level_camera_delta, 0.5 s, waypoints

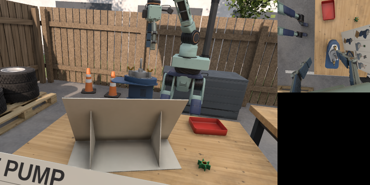R 64 65 929, 1 100 2, 14 2 -99, 100. Base. Camera 479, 2 33 94, 100 -7 0

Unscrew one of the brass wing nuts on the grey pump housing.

R505529431499535500500
